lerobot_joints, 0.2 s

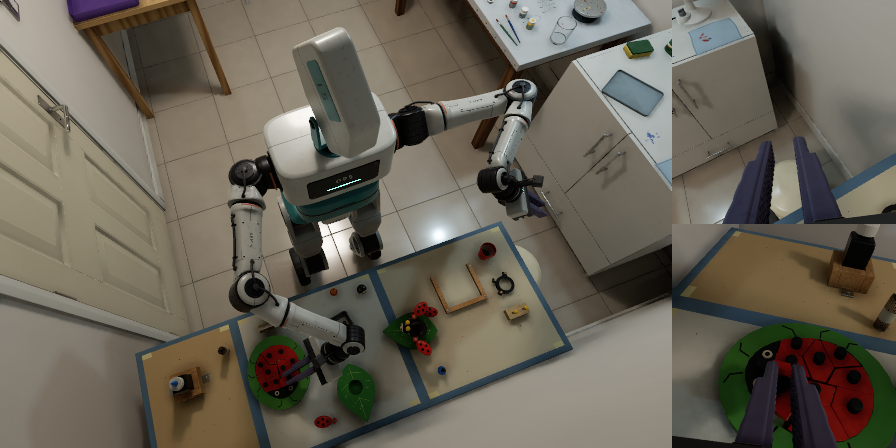R joints 92 19 -120 75 -112 104 142, 544 -326 58, 6 -79 -61, -100 -8 0, 13. L joints 134 84 -124 132 55 -112 -75, 380 516 229, 27 69 -67, 93 -37 0, 21. Torso joints 382. Base. Camera 650 -180 1339, -37 11 -92, 35 94 -3
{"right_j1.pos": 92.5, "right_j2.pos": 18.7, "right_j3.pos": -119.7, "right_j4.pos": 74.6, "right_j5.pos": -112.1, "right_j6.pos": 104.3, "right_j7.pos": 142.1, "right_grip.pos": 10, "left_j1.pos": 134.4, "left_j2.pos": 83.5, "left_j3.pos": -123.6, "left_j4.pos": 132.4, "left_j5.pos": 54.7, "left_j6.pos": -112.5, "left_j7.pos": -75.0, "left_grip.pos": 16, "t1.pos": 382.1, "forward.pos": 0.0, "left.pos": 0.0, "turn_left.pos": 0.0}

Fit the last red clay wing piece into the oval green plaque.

{"right_j1.pos": 92.7, "right_j2.pos": 19.7, "right_j3.pos": -119.4, "right_j4.pos": 76.3, "right_j5.pos": -112.6, "right_j6.pos": 103.6, "right_j7.pos": 143.8, "right_grip.pos": 0, "left_j1.pos": 134.4, "left_j2.pos": 83.5, "left_j3.pos": -123.5, "left_j4.pos": 132.4, "left_j5.pos": 54.7, "left_j6.pos": -112.6, "left_j7.pos": -75.0, "left_grip.pos": 16, "t1.pos": 382.1, "forward.pos": 0.0, "left.pos": 0.0, "turn_left.pos": 0.0}
